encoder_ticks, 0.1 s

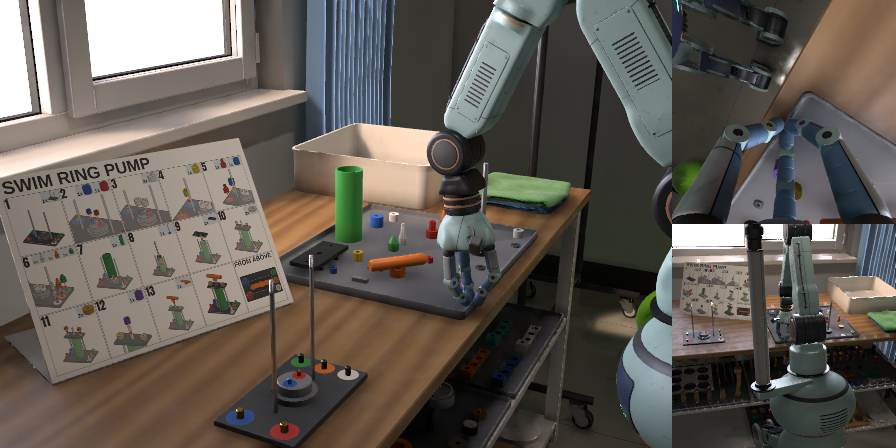R joints 13 14 131 6 34 -8, 282 -66 23, -17 5 -98, 97 -17 -17, 1, tips 0 -9 147, 5 6 146, -5 6 146. Torso joints 144. Base. Camera 119 1156 565, 30 -90 -32, -95 -31 0
2192,2210,3537,2116,2433,1960,1,0,-9,147,5,6,146,-5,6,146,144,0,0,2048

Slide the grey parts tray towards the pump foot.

2162,2191,3570,2119,2420,1986,22,0,13,133,-19,-11,125,19,-11,125,144,0,0,2048
